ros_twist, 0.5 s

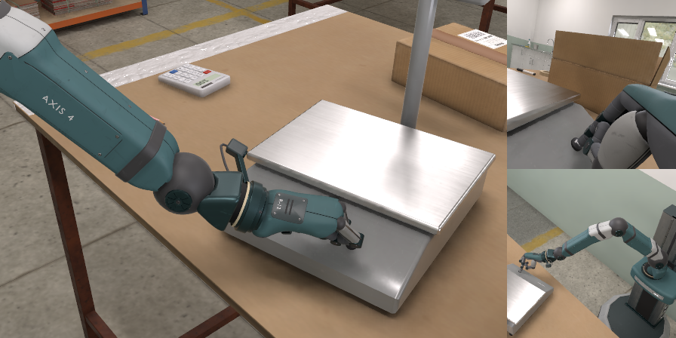R 628 -497 78, 62 -14 -77, 29 -87 39, 0, tips 21 44 80, 18 46 124, 6 44 75. Camera 136 -887 605, 54 63 -56, 76 -65 0

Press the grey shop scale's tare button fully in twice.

twist: {linear: {x: 0.011, y: 0.002, z: -0.020}, angular: {x: 0.00, y: 0.00, z: 0.00}}
gripper: {position: 0.000}
thumb: {thumb_x: 0.000, thumb_y: 0.000, thumb_z: 0.000}
index: {index_x: 0.000, index_y: 0.000, index_z: 0.000}
middle: {middle_x: 0.000, middle_y: 0.000, middle_z: 0.000}
